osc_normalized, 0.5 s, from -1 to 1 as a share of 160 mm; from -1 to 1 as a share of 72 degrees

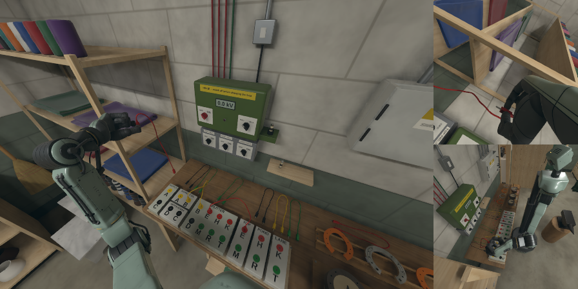R 585 -381 542, -30 -94 -18, 95 -31 0, 0, tips 22 43 128, 25 68 131, 8 54 76, -13 52 67. Base. Head -62 38. Camera 71 -76 839, 37 -70 -62, -88 -47 0

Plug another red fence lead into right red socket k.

[0.069, 0.379, 0.007, 0.003, 0.001, -0.135, 1.00, 0.009, 0.000, 0.002, 0.004, -0.001, -0.010, 0.000, 0.000, 0.000, 0.000, 0.000, 0.000, 0.000, 0.000, 0.000, 0.000, 0.000]
